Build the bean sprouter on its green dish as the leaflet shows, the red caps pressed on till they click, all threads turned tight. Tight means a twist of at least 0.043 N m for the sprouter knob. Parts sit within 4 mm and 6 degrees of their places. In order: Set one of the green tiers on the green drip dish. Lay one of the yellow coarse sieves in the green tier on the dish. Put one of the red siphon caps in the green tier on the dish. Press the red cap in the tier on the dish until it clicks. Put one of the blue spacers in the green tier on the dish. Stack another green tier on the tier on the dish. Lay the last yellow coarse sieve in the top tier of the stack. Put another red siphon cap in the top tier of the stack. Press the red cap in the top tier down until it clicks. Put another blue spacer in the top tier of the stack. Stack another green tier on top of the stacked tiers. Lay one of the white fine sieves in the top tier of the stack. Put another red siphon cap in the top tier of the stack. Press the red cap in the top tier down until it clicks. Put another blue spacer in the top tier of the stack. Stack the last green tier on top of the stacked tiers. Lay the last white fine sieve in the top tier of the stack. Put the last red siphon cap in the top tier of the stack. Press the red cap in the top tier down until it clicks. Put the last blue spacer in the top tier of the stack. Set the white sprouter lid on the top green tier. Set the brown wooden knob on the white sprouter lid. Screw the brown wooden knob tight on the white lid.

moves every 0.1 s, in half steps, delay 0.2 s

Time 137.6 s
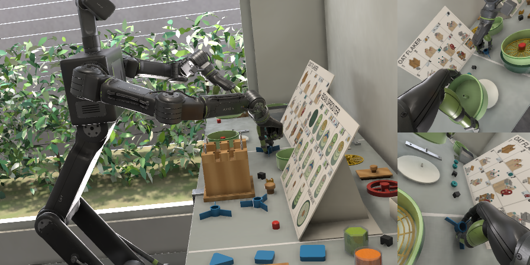C515 R547641701500600500555500583013t515527624i515567625m506543574r490541566l478539560e468581649 L516610756500600500408500540096t515516621i522390621m505390625r488394622l472397603e467582836

R493430499t501511497i502489497l501501497 Lt499494501i498505501
R484410498i501490498m500500497r500500497
R477396497t501510498m500500497r500500497l501500498
R471394498m500500497l500500498
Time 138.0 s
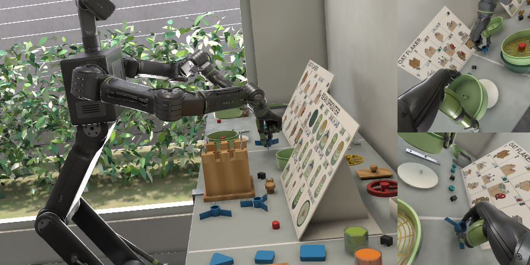C515 R547632701500600500555500583012t515528624i516566625m506543572r490541564l479540558e468578646 L516610756500600500408500540096t515516621i521390621m505390625r488394622l472397603e467582836

R456410498m500500497r500500497l500500498e486458466
R437436496499500502500i502490497m500500497l500500498e476464456
R415470495t501509498i502491498m500500497r500500497l500501498
R400502495t501510497i502490497m500500497l500501498
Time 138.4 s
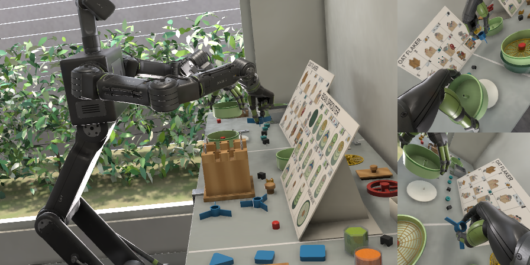C515 R540611700501600500556499583011t515528624i515566625m506543568r490541561l479540555e465568639 L516610756500600500408500540096t516516620i521390621m505390625r488394622l472397603e467582836

R397524493r499501498l500501498
R402532495m500501498l500501498
R423528498r500501499
R447520499
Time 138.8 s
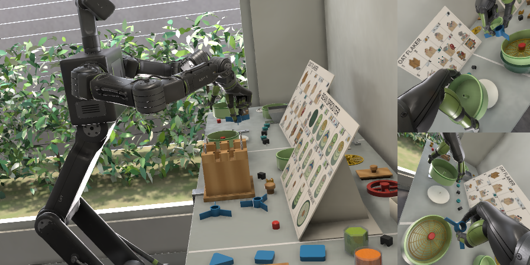C515 R520610699500600500556500583011t515528624i516566625m506543564r490541558l479541552e455567626 L516610756500600500408500540096t516516620i521390621m505390625r488394622l472397603e467582836

R474510500m500501499r500501499 Lt497494501i500504502m501509501r501503500
R492502501t501508498i500492498
Rt501505499i500496499
Rt501504500i500497500m500499502r500500501l500500501
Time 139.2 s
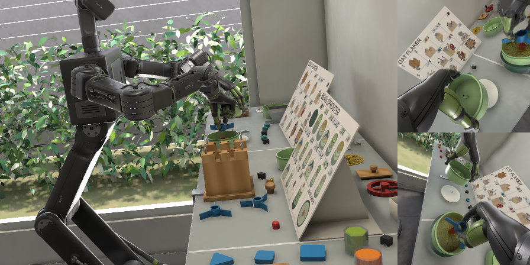C515 R508614699500600500556500583012t515528624i516566625m506545563r490542557l478541551e448569620 L516610756500600500408500540096t516516620i521390621m505390625r488394622l472397603e467582836

Rm500499503r500500502l500499502
Rt500504499m500499503
Rt500505499i501494499m500500502r500500502
hold
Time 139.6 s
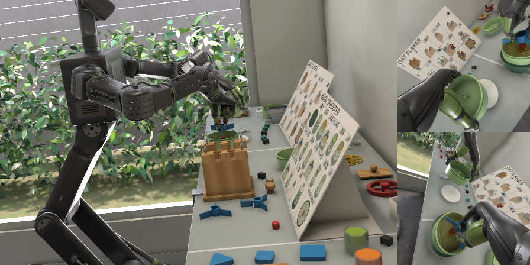C515 R508615699500600500556500583013t516528624i515567626m506544564r490542557l478541552e448569620 L516610756500600500408500540096t515516620i521390621m505390624r488394622l472397603e467582836

hold
R497518498498498499500e498500499
R496538495498496499500
R496546495
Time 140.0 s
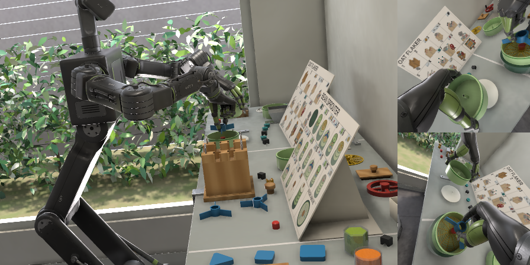C515 R508614699500600500556500583012t515528624i515567626m506544566r490542559l478540553e448569620 L516610756500600500408500540096t515516620i521390621m505390624r488394622l472397603e467582836

R498544499
R497534500
R499522502
R497510500
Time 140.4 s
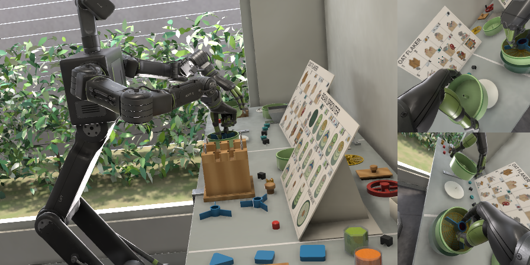C515 R508624698500600500554500584012t515528624i515567626m506544566r490542559l478540553e447572620 L516610756500600500408500540096t515516620i521390621m505390624r488394622l472397603e467582836

hold
R497500500t500506499i500493499m500500501l501500501 Lt499494502i499505502r500503501
Ri500494499
Rt500504499i500496499
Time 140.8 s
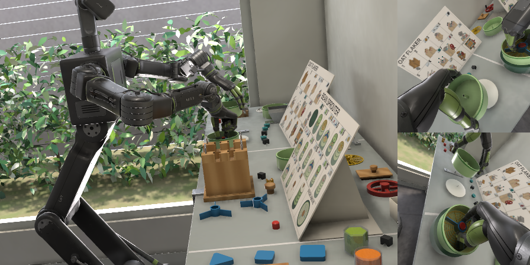C515 R508627698500600500554500584012t515528624i515567626m506544566r490542559l478540553e447574620 L516610756500600500408500540096t515516620i521390621m505390624r488394622l472397603e467582836

Rt500501500i500499500m500500499l500500499
Rt500499500i500501500
Rt500497500i501503500
Rt500495500i501505500
Rt500493500i500507500m500500502r500499503l500499502
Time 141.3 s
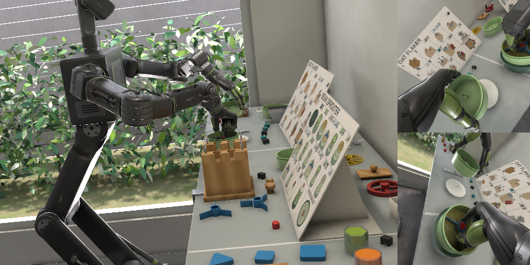C515 R508627698500600500554500584013t515527625i515567626m506544566r490542559l478540553e447574620 L516610756500600500408500540096t516516621i521389621m505390624r488394622l472397603e467582836

Rt500495500i500504500m500500506r500498503l501498503
Rm500500506r500498504l500499505
Rm500500506r500499503l500500504
hold
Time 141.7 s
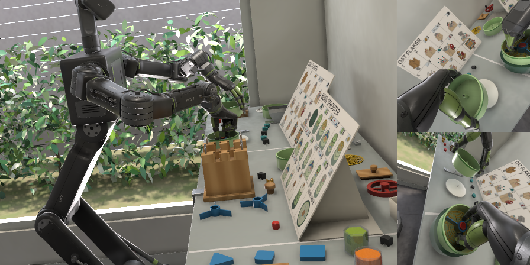C515 R508627698500600500554500584023t515521625i515574626m506544568r490541562l479539555e447574620 L516610756500600500408500540096t516516621i521389621m505390624r488394622l472397603e467582836

R499492502i499500500r500500502l501500502 L498498496
R498472499 L496496476
R496446495 L492492451
R492424474500506500500 L489490423
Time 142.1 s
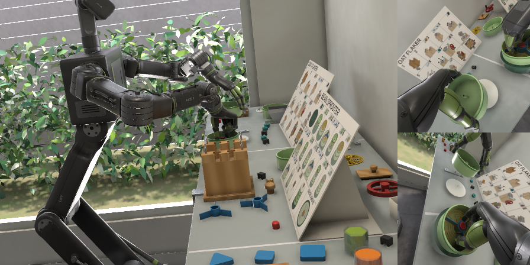C515 R508627698500600500554500584024t515520625i516574626m506544574r490540564l478539559e447574620 L516610756500600500408500540096t516516621i521389621m505390624r488394622l472397603e467582835

R488416453500512500500 L487488403501500498500
R482426428500516500500 L485486395
R479440410500520500500e436468458 L487486393e536490401
R479448403500524500500e430470460 L487488393e529488401
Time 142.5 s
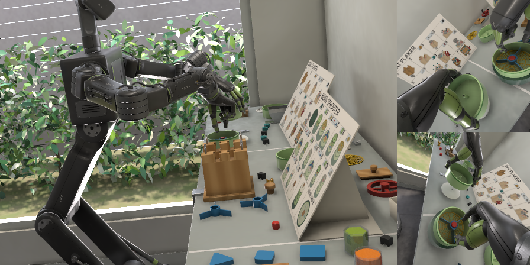C515 R507615694500600500557500582024t515520625i515574626m506544574r490540566l479539560e443568617 L515609743500600500408500540096t516516621i521389621m505390624r488394622l472397603e475583822

R480450406500524500500 L487488396e522486400
R480450408500522500500 L488488402
R481454414499522502500 L487488409
R484464432499518502500 L490490429
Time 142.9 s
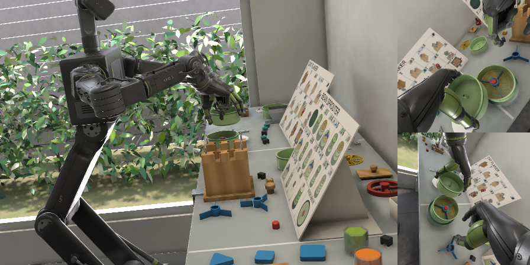C515 R503600671501600500571499570024t515520625i515574626m506544574r490540566l479539560e428561608 L512607716500600500408500540096t516516621i521389621m505390624r488394622l472397603e481580800

R490474454500512500500 L494492452
R495486481 L496494479
L498496496
R499498504
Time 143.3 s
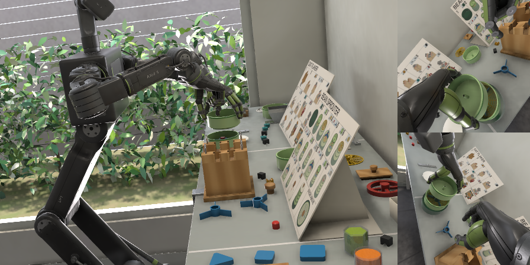C515 R500593656501600500580499560024t515520625i515574626m506544574r490540566l479539560e417559605 L510605699500600500408500540096t516516621i521389621m505390624r488394622l472397603e482578784

hold
hold
hold
L496498502
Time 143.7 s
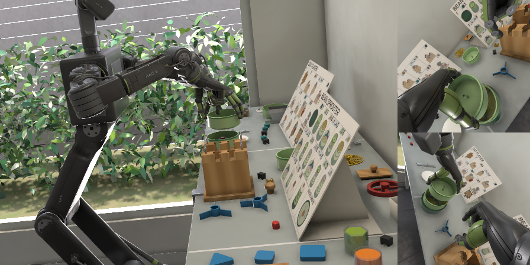C515 R500592655500600500580500560024t515520625i515574626m506544574r490540566l479539560e417559605 L510605699500600500408500540096t516516621i521389621m505390624r488394622l472397603e482578783

hold
L498496503
L498496503
hold
hold
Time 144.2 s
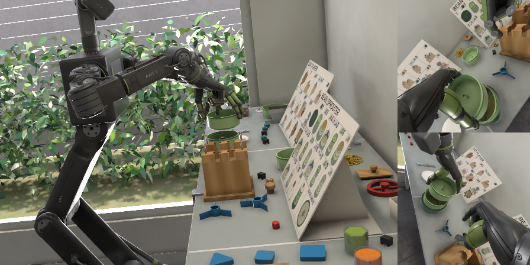C515 R500592655500600500580500560024t515520625i515574626m506544574r490540566l479539560e417559604 L510605699500600500408500540096t516516621i521389621m505390624r488394622l472397603e482578783

hold
hold
Lt497494501m501509502
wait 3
R498498503
hold
hold
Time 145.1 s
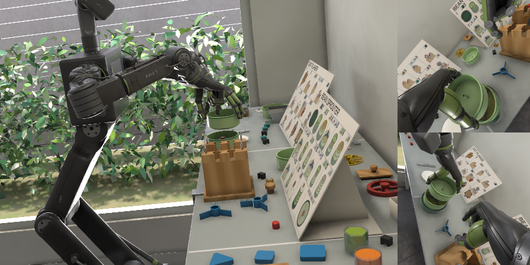C515 R500592655500600500580500560024t515520625i515574626m506544574r490540566l479539560e417559605 L510605699500600500408500540096t515516621i521389621m505390625r488394622l472397603e482578783

L490510500t498492501i499507502m501510501
L482524496t498492502
L485530496
L493528499r500504501
R498496503 L496522502
L498516503
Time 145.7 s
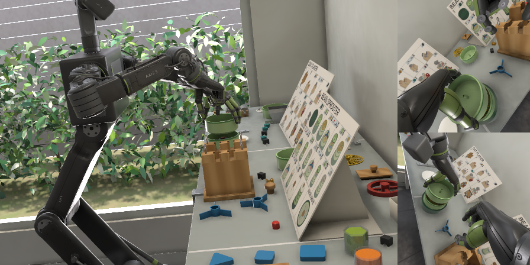C515 R500593655500600500580500560024t515520625i515574626m506544574r490540566l479539560e417559605 L508609698500600500408500540096t515516620i521391621m505391625r488394622l472397603e481581783

L498514503
L498512503
L499506502
hold
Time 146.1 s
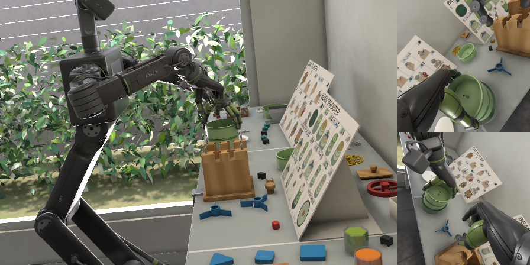C515 R500592655500600500580500560024t515520625i515574626m506544574r490540566l479539560e417559605 L508614698500600500408500540096t515516621i521390621m505390624r488394622l472397603e480584783

hold
Lt498494501i500505502m500508502r500503501
Lt499498501i500502501m500503501r500501500
Lt500501499i500499499m500499499r500499499l500499499
Lt500503498i500497498m500497498r500497498l500497498
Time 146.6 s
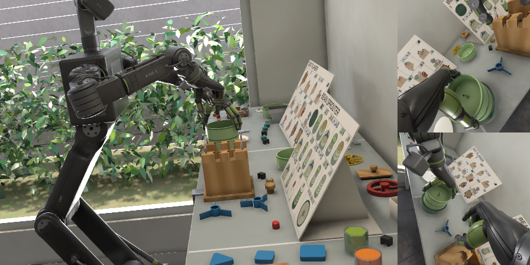C515 R500592655500600500580500560024t515520625i515574626m506544574r490540566l479539560e417559605 L508615697500600500408500540096t515516621i521389621m504390624r488393622l472397603e480584783

Lt498504498i500495497m500495497r500495497l500494496
Lt502509495i500489493m500489492r500488493l500489492
Lt505508495i500492495m500492493r500488493l500490492
Lt501504496i500497498l500492494
Lt498501499m500499499
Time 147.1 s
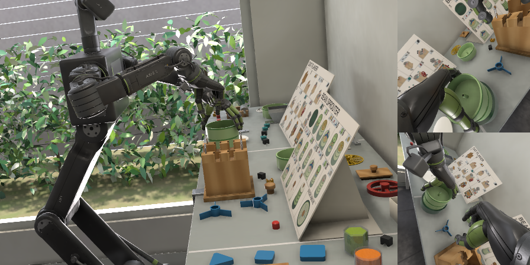C515 R500592655500600500580500560024t515520625i515574626m506544574r490540566l479539560e417559605 L508615697500600500408500540096t515523618i521383617m504383620r488387618l472391598e480584783

L498498503
L498496503
L498482503
L499464502e508474493
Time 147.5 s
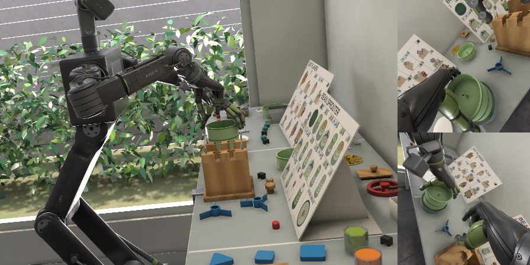C515 R500592655500600500580500560024t515520625i515574626m506544574r490540566l479539560e417559605 L508615698500600500408500540096t516526615i521380615m504379616r487379613l471383592e480584783

L497450500
L499444502
L498452503
L498466503
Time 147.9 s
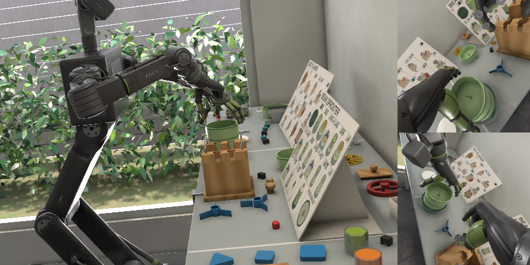C515 R500592655500600500580500560024t515520625i515574626m506544574r490540566l479539560e417559605 L508609698500600500408500539096t515527615i521380615m504379616r487378613l471383592e481580783

L498482503
L499492502
hold
hold
